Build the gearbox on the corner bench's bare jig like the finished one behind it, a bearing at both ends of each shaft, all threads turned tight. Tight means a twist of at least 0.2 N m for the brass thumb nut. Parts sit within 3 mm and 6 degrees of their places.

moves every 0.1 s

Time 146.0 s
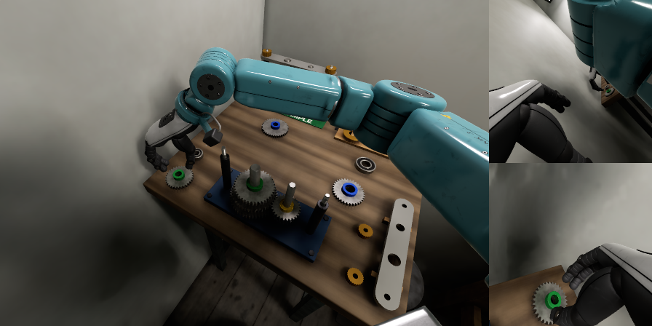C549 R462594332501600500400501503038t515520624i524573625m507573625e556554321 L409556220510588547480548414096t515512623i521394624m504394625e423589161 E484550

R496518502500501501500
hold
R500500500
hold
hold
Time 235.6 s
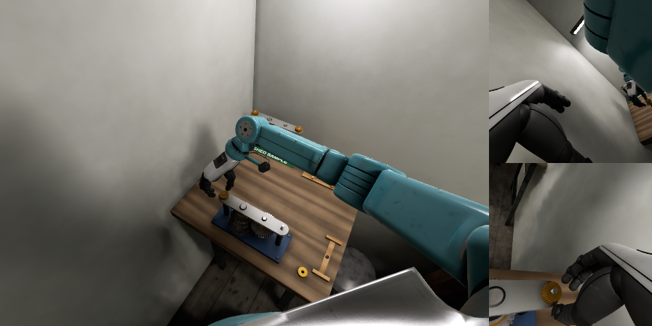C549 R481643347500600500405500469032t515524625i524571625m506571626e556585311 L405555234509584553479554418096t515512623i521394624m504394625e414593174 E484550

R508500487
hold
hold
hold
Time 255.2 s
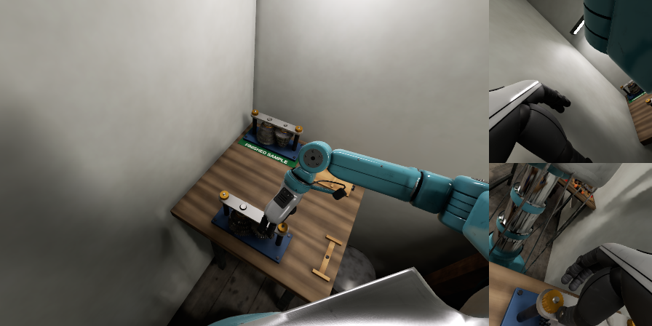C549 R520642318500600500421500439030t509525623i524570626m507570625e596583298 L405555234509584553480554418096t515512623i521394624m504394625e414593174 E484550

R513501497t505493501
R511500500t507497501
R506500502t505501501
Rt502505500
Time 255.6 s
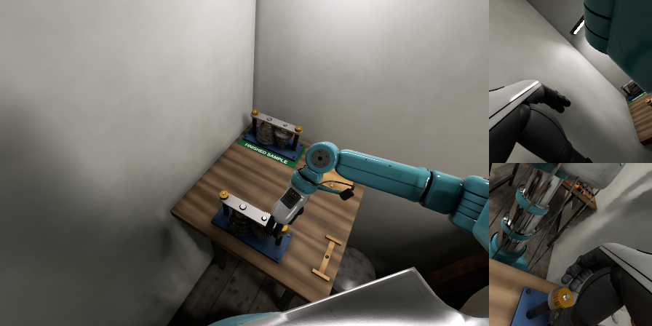C549 R524643318500600500421500439036t515518625i524570626m507570625e599581297 L405555234509584554479554418096t515512623i521394624m504394625e414593174 E484550

hold
hold
R496499498
R493499496
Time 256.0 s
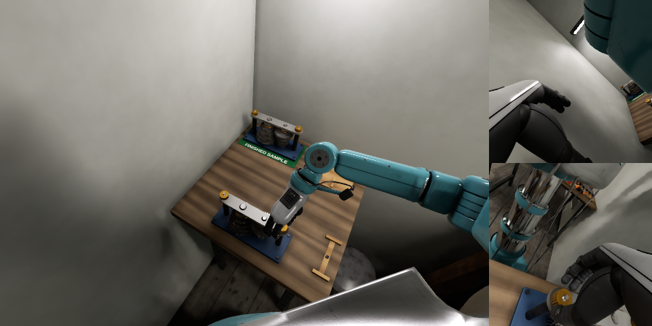C549 R523642317500600500421500439033t516522625i524570626m507570625e599581297 L405555234509584553479554418096t515512623i521394624m504394625e414593174 E484550

R496500492
R500500488t499503500
R498500486t500506499
R494500486t501508499
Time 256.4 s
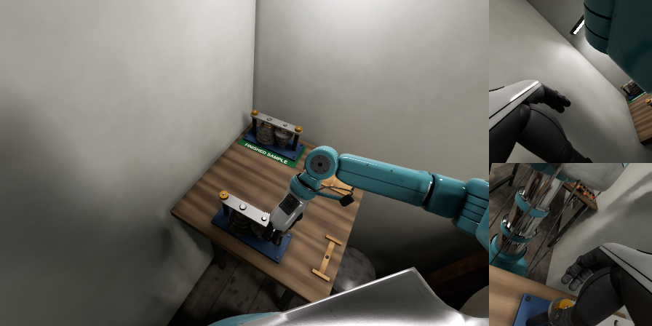C549 R523642313500600500421500439039t515516625i524570626m507570625e599581296 L405555234509584553479554418096t515512623i521394624m504394625e414593174 E484550

R489500489t501510499
R485500493t500512499
R484500500t498512498
R485499506t496510498
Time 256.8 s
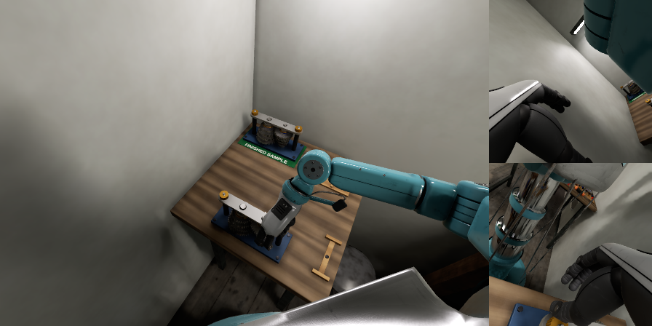C549 R518643311500600499421500439029t519526624i524570626m507570625e597583297 L405555234509584554479554418096t515512623i521394624m504394625e414593174 E484550

R490500511t494504499
R495500512500499500500t498497501
R501500513t500494501
R505500512
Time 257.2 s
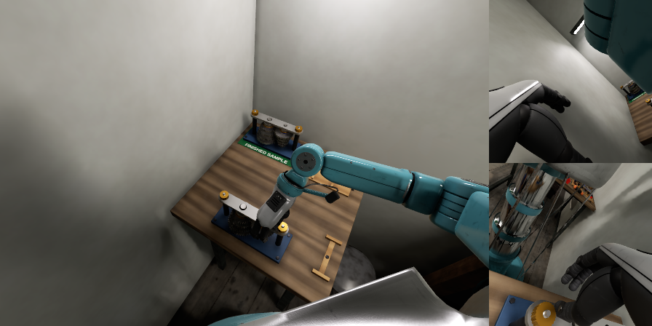C549 R516642316500600499421500438025t514529623i524570626m507570625e593584299 L405555234509584554480554418096t515512623i521394624m504394625e414593174 E484550

R510501510t501493501
R514501506t501493501
R516501500t502492501
R517501496t504488502
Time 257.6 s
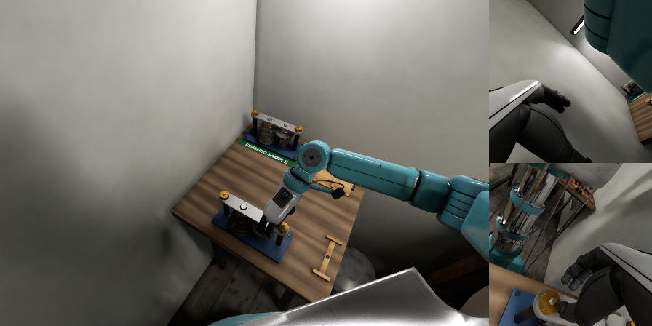C549 R520642318499600500421499438023t509532622i524570626m507570625e596583298 L405555234509584553480554418096t515512623i521394624m504394625e414593174 E484550

R517502498t507486503
R516502500t511484503
R513504499t514484503
Rt508495501
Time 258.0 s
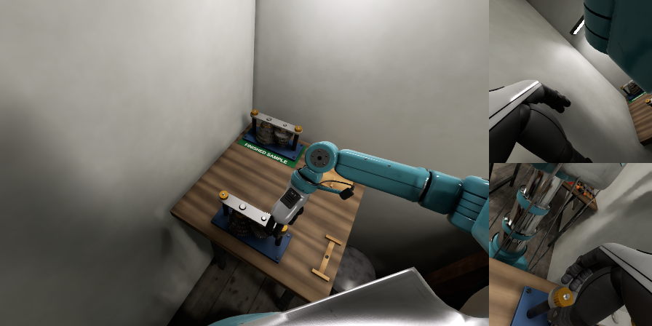C549 R524643318500600500421500438038t519516625i524570626m507570625e598581297 L405555234509584554479554418096t515512623i521394624m504394625e414593174 E484550

Rt499504500
Rt496507499
hold
hold
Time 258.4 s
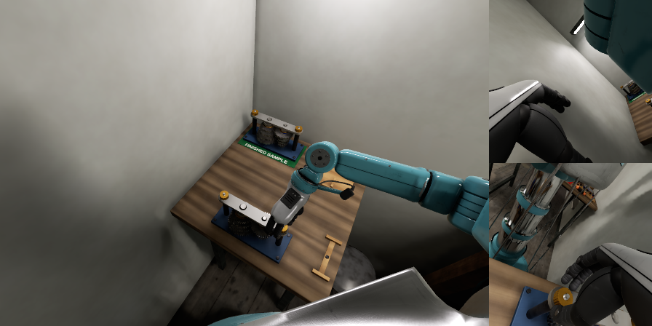C549 R524643318500600500421500438033t516522624i524570626m507570625e599581297 L405555234509584553479554418096t515512623i521394624m504394625e414593174 E484550

Rt499505500i500494500m500495500
hold
Rt499504500i500494500m500495500
Rt499500500i500494500m500495500
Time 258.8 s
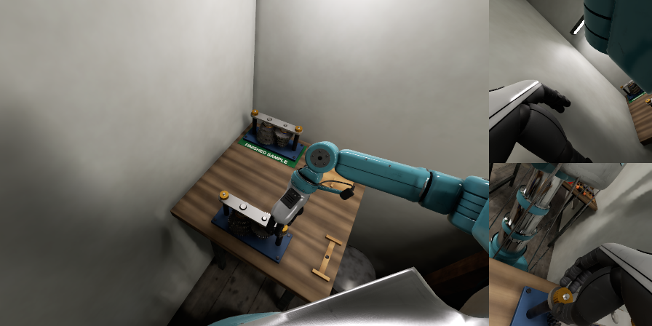C549 R524643318500600500421500438024t515525625i524564626m507565625e599581297 L405555234509584553479554418096t515512623i521394624m504394625e414593174 E484550

Ri500494500m500495500
Rt500499500i500494500m500495500
Ri500493500m500500499
Rt501508499i499497499m499497499
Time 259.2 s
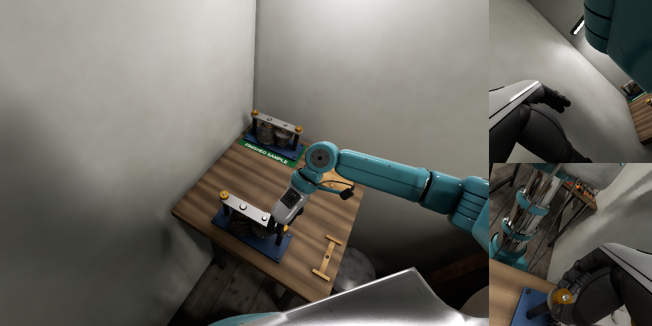C549 R524642318500600500421500438021t515524625i525558627m507562625e599581297 L405555234509584553479554418096t515512623i521394624m504394625e414593174 E484550

Rt501518496i498494497m499493497
Rt502521494i498492496m499491496
R500500501500509500500i498491496
R499500501500524500500t502519494i498490496m500490496
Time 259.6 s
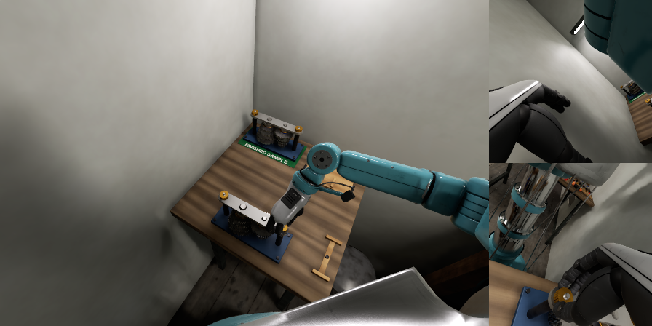C549 R525643318500600499416500446017t514528624i525558625m506561625e600581296 L405555234509584553479554418096t515512623i521394624m504394625e414593174 E484550

R499500500501535500500t502521494i497489496m500489496
R499500501501538500500t504523493i497488496m500488496
R499500501500539500500t507526492i497488496m499486495
R499500502500539500500t509527491i497488495m499485494
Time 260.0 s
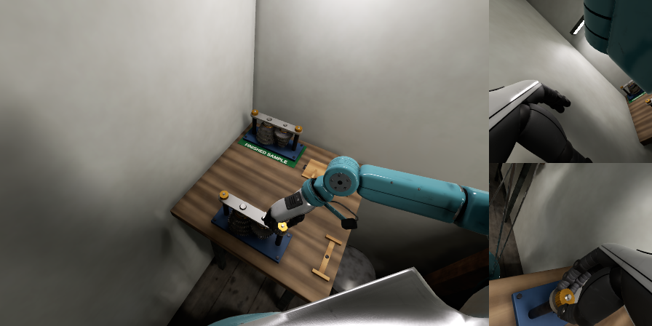C549 R524643317501600500400501498016t507528624i524556625m507562626e608579289 L405555234509584554479554418096t515512623i521394624m504394625e414593174 E484550

R500500501500493500500t513527491m499485493
Rt515527491i497490496
hold
hold
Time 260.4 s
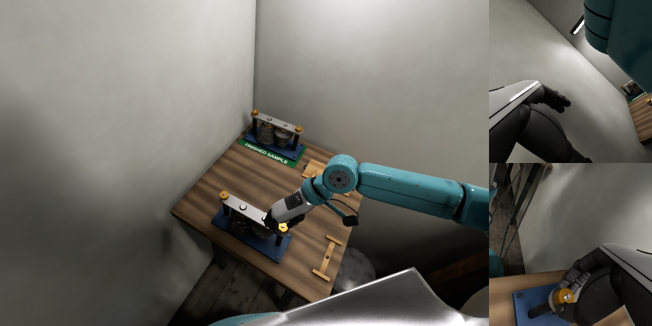C549 R524643317501600500401501485016t511528624i525557625m507562625e608579289 L405555234509584553479554418096t515512623i521394624m504394625e414593174 E484550

hold
Rt509521494i497490496m499489495
Rt503507499i499497499m500496499
Rt500499500i500501500m500501500
Rt500499500i500502500m500501500
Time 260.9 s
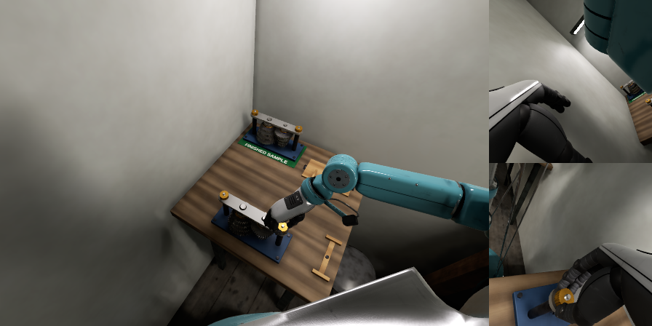C549 R524643317501600500401501485018t510527624i525557625m507562626e608579290 L405555234509584553479554418096t515512623i521394624m504394625e414593174 E484550

Rt501499500i500502500m500502500
Rt501498500i500502500m500502500
Rt502495500i500507500m500506500
Rt504494500i500512500m500507500
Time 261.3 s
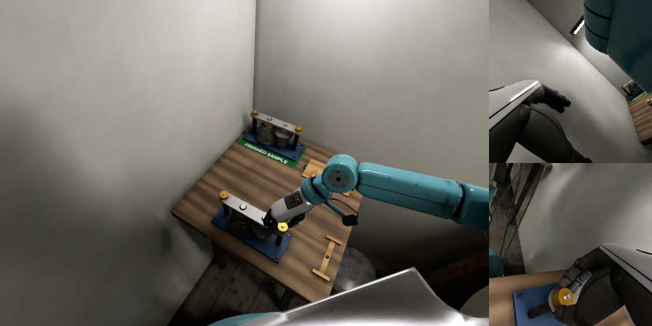C549 R524643318501600500401501485025t511524624i525561626m507566626e608579290 L405555234509584553479554418096t515512623i521394624m504394625e414593174 E484550

Rt504498500i499510500m500505500
Rt503502500i499505500
Ri499500500m499500500
R500500501
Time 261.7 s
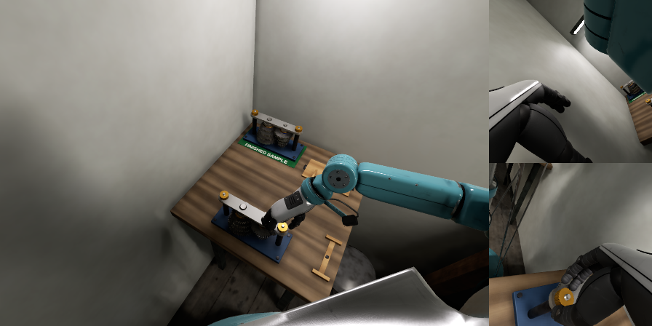C549 R524643318501600500401501485032t515523624i524570626m506570626e608579290 L405555234509584553479554418096t515512623i521394624m504394625e414593174 E484550

R499500501500497500500
R500501501500478500500
R500501500500461500500
R500500500500470500500
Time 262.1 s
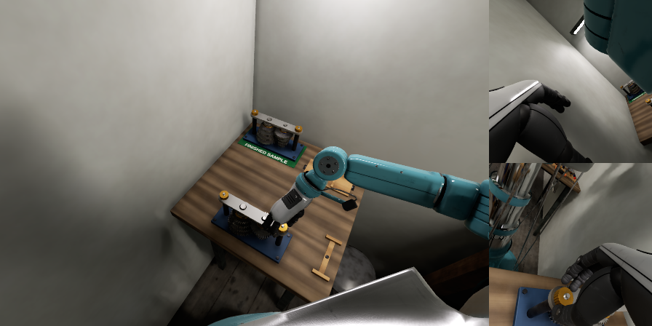C549 R524643318500600500412500452031t515523624i524570626m506569625e603580294 L405555234509584553479554418096t515512623i521394624m504394625e414593174 E484550

R500500500500488500500
hold
R500500500m501501500
Rt500503500i500496500m501497500
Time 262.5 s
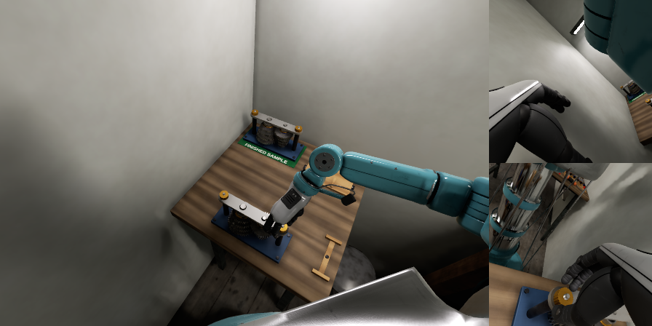C549 R524643318500600500415501448031t515523624i524570626m506570625e601580296 L405555234509584554479554418096t515512623i521394624m504394625e414593174 E484550

Rt500505500i500494500m500495500
Ri500494500m500495500
Rt500499500i500494500m500501500
Rt500499500i500494500
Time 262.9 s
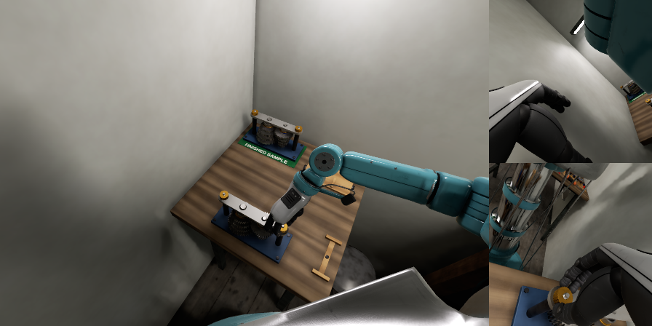C549 R524643318501600500415501448023t515526625i524563626m507566625e601580296 L405555234509584553479554418096t515512623i521394624m504394625e414593174 E484550

Ri500494500
Rt500501500i500498500m500499500
Rt501510498i499495498m499494499
Rt502516496i498493497m499492497
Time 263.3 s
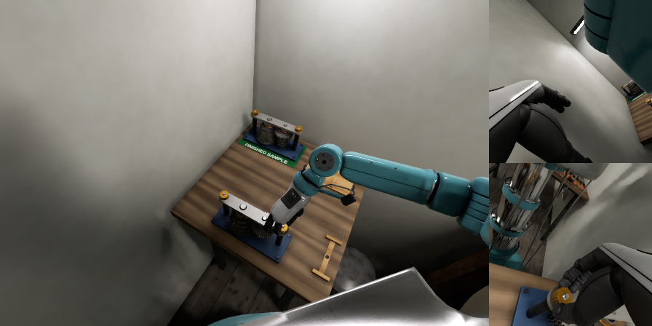C549 R524643318501600500414501448021t515526624i524560626m506565625e601580296 L405555234509584553479554418096t515512623i521394624m504394625e414593174 E484550

hold
R500500500500501500500t501514497i498490497m500496499
R500500500500509500500t501516496i498488496m500495499
R499500500500517500500t502519494i498487495m500494498
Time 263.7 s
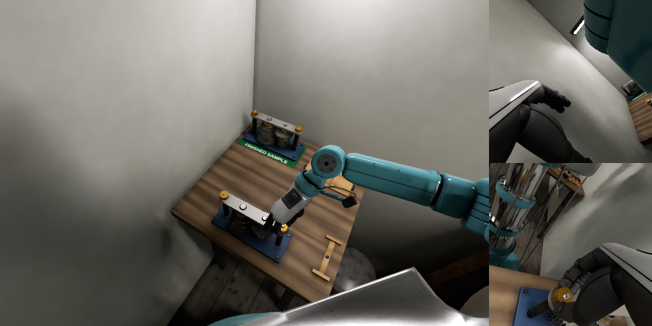C549 R525643318501600500410501456018t513528624i525560626m506562624e602580295 L405555234509584553479554418096t515512623i521394624m504394625e414593174 E484550

R499500500500521500500t503522493i497486495m500492497
R499500501500522500500t505522493
R499500501500522500500t507525492i496486494m500491496
R499500502501522500500t510527490i496484493m499489495
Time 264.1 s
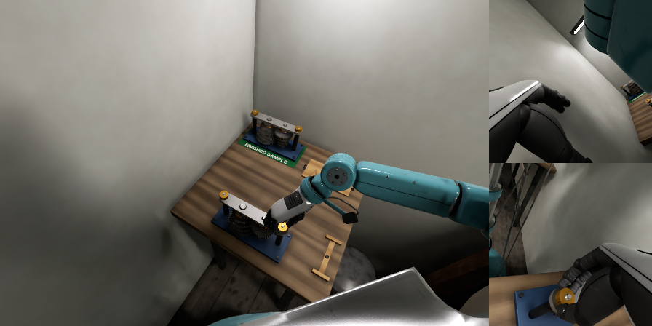C549 R524643318501600499402501482017t509528624i525560626m506562624e607579291 L405555234509584554479554418096t515512623i521394624m504394625e414593174 E484550

R499500502501522500500t512529490
R499499503501522500500t514529489
R499499503501517500500t517528490m500488495
R500500501500497500500
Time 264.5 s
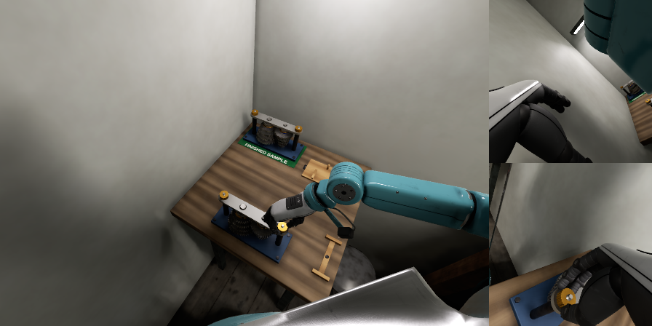C549 R524643317501600499400501509016t504530623i526558625m506563624e610579287 L405555234509584554479554418096t515512623i521394624m504394625e414593174 E484550

R500500501t521528490i495485494
hold
Rt520529489i495483493
hold
Rt515524492i495486494m499490495
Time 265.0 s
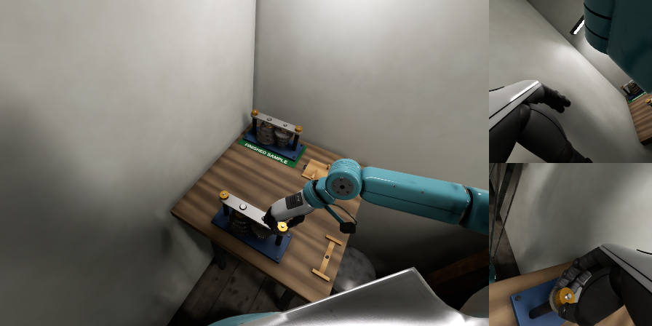C549 R524643317500600498400500501016t507529623i527559625m507563624e609578288 L405555234509584553479554418096t515512623i521394624m504394625e414593174 E484550

Rt506509498i497495498m499496498
Rt499500500i499501500m500501500
R499499499t500499500i500502500m500501500
R499497500t501498500i500503500m500502500
